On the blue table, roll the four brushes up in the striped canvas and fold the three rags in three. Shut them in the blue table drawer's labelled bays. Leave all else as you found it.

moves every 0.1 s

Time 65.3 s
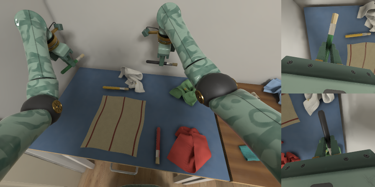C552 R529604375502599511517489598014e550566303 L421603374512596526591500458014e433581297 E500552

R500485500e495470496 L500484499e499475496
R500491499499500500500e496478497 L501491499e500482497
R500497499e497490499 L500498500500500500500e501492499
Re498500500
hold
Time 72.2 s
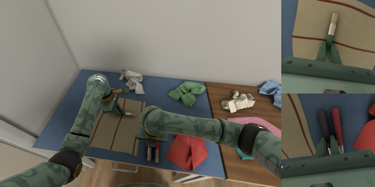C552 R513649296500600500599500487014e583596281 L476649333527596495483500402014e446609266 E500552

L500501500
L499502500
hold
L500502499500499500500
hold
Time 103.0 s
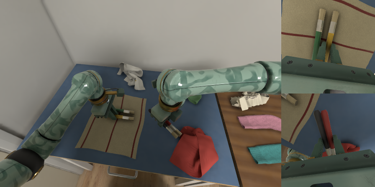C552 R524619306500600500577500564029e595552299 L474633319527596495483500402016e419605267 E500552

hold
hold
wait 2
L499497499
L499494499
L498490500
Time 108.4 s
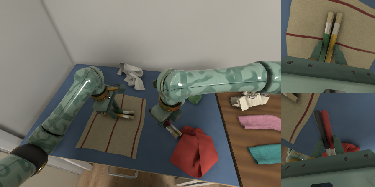C552 R524619306500600500577500564029e595552299 L475632323527596495483499401035e421604270 E500552

hold
L500500500500500500497
L500500500
L500500499500500500497
hold
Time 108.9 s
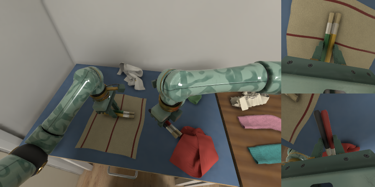C552 R524619306500600500577500564029e595552299 L475632323528596495483500401029e421604270 E500552

hold
L500500500
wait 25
L500500499500500500513
hold
hold
hold
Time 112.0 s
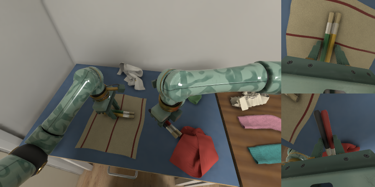C552 R524619306500600500577500564029e595552299 L475632323528596495483499401042e421604269 E500552

hold
hold
L498492500501501501500
L495485501
L491479504
L486478508500500502500e488486513
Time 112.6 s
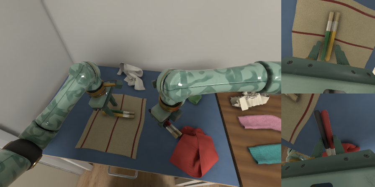C552 R524619306500600500577500564029e595552299 L473627324527596495483500402042e417601272 E500552

L480483514501500503500e487484514
L475489519501500503500e483481514
L473492521500500503500e485482512
L472494522501500504500
L472494522501500504500
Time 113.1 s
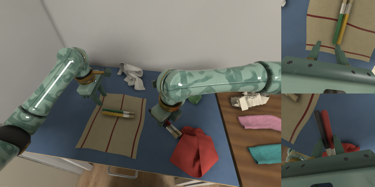C552 R524619306500600500577500564029e595552299 L459621335520598497482500402042e411592279 E500552

L472494522501500504500
L472495522501500504500
L473495521501500504500
L478495517501500503500
L484496512501500502500
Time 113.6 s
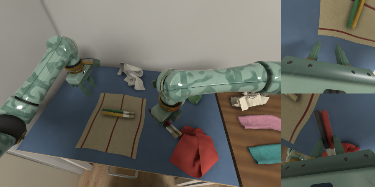C552 R524619306500600500577500564029e595552299 L446619345515599497482500402042e409586284 E500552

L492498506
hold
hold
R493500502500497500500
R485500505500493500500
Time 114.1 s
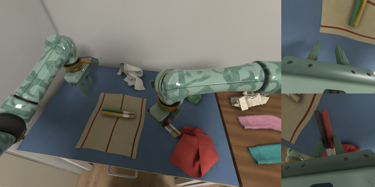C552 R522619307500600500575500567029e594553300 L444618347514599498482500402042e409585284 E500552

R476499508500489500500
R471499511500486500500
R468500512500484500500
R467500512500484501500
R467499512501485501500
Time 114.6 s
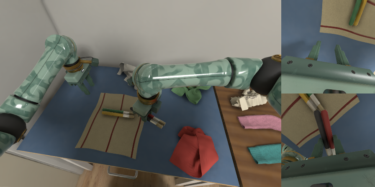C552 R507619313500600499554501584029e579554304 L444618347514599498482500402042e409585284 E500552

R467499511501485500500
R467500511501484500500
R467500512500484501500
R467501512500485501500
R468504511501487501500
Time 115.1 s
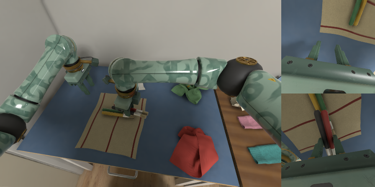C552 R491620319500600499531501595029e560557306 L444618347514599498482500402042e409585284 E500552

R468508510501490501500
R470511508501492500500
R476510507501495500500
R483507505501497501500
R491504502501498501500
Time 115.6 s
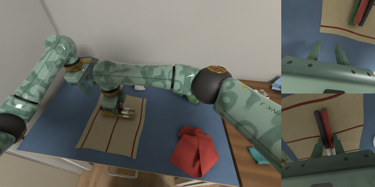C552 R477625323500600499518500598029e545561303 L444618347514599498482500402042e409585284 E500552

hold
hold
hold
hold
R500499500
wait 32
R501502500
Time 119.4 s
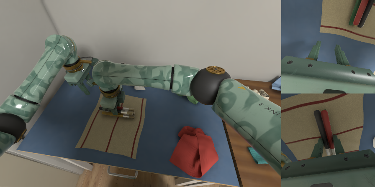C552 R476625323500600500517500598029e544561302 L444618347514599498482500402042e409585284 E500552

R501505500
R501507499
R501506499
R501503500
hold
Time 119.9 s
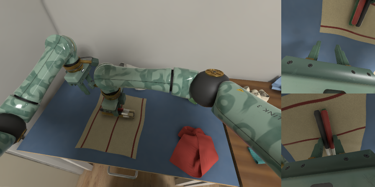C552 R477628323500600500517500599029e544563302 L444618347514599498482500402042e409585284 E500552

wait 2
R500500499
hold
R500501499
R500501499
R500502500
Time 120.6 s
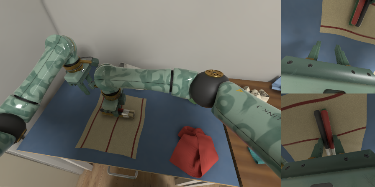C552 R477629323500600500517500599029e544563302 L444618347514599498482500402042e409585284 E500552

hold
R500501499
R500501499
R501502499
hold
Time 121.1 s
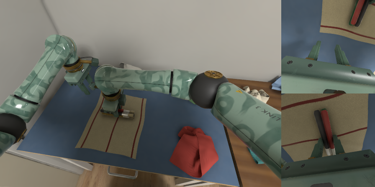C552 R477630323500600500517500599029e544564302 L444618347514599498482500402042e409585284 E500552

R500501500
R500501500
R500502499
R500502499
R500499499
hold
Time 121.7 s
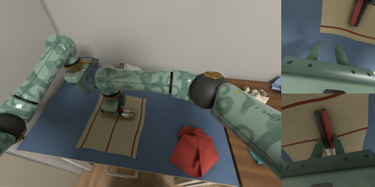C552 R477631323500600500517500599029e544564302 L444618347514599498482500402042e409585284 E500552

hold
hold
hold
R500500500
R500500500500500500511
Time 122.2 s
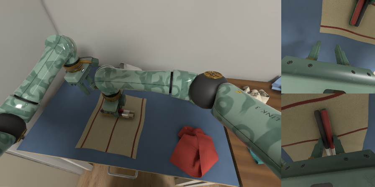C552 R477631323500600500517500598029e544564301 L444618347514599498482500402042e409585284 E500552

hold
hold
hold
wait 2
R501492499 L502499500500500501497
R501484500 L504499501500500502500
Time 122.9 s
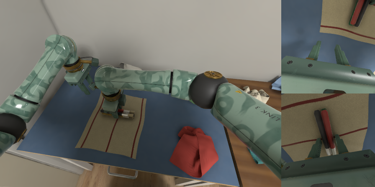C552 R477630323500600500517500599040e545564302 L444618347513599498482500402039e409585285 E500552

R503479502 L507499503501500503497
R507478505 L510500504501499503500
R515486512 L513503504501499504497
R522496519 L516506503500500504500
R525501522499500500500 L517507503500500504497
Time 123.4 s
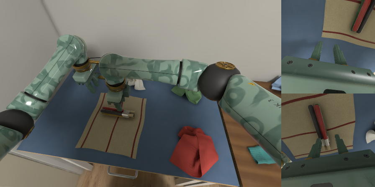C552 R483622328500600500517500599040e550559304 L450620349507600499483500401033e414585288 E500552

R525501523 L517506503501500503500
R525501523 L517506503501500503500
R524503522 L517507503501500504500
R520509520 L515512503
R516515517 L511516503501500502500
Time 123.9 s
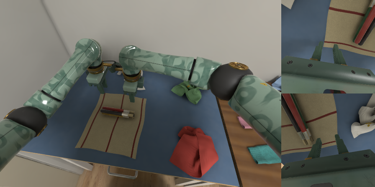C552 R495624340500600499517501599040e557560305 L459624351501600500483500401030e422586290 E500552

R510517512 L507516502
R505515508 L505513501
R502508504 L503507500
L501502499500500500500
L500500499
hold
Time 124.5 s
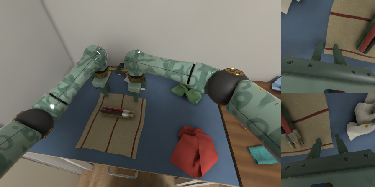C552 R499630344500600500517500599040e556564304 L461630352500600500483500401030e426588289 E500552

R500500499500500500497
R500503500 L500502500
R499506501500500500497 L500504499
R499507501 L500506499
R500506501501500500497 L500505499
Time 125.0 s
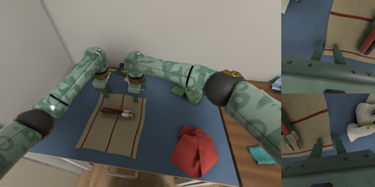C552 R498632345500600499517501599034e555565303 L461631351500600500483500401030e426588289 E500552

L500503499
hold
hold
L500499500
hold
R500501499 L501500500
